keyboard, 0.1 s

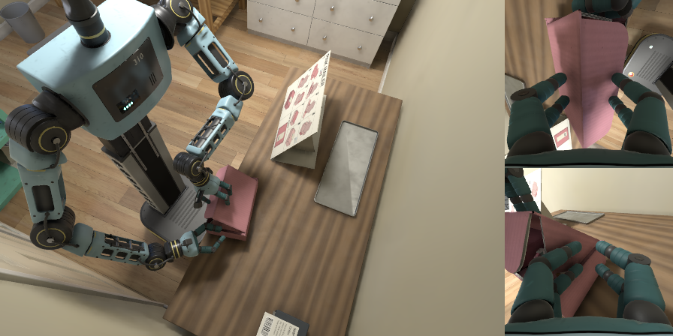R -111 1017 270, 92 15 37, 35 15 -93, 18, tips 18 -17 131, 19 17 131, -19 17 131, -19 -17 131. L -114 962 389, 31 95 -6, -93 31 19, 59, tips 19 38 132, 19 -37 131, -19 -37 131, -19 38 131. Base. Camera 1113, 0 89 46, 100 0 0

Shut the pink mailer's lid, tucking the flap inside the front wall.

L> d2 f4 s1 x1
